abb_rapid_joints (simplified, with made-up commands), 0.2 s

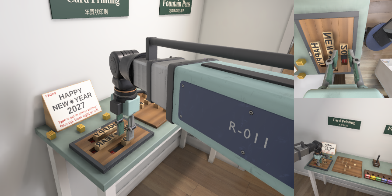R joints 65 84 54 54 0 -84 69, 285 -515 49, 0 -1 -100, -71 71 -1, 30. Torso joints 665. Base. Camera 294 6 434, -12 -89 -44, -99 11 5
MoveAbsJ [65.5,84.1,54.1,54.0,0.0,-83.7,69.5], v10, fine, tool0;
g_MoveTo 30.0;
Set_torso [665.4];
Set_base [0.0,0.0,0.0];

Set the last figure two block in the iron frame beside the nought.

MoveAbsJ [68.9,85.6,72.3,72.3,0.0,-85.3,66.1], v400, fine, tool0;
g_MoveTo 36.0;
Set_base [0.1,-0.1,0.0];
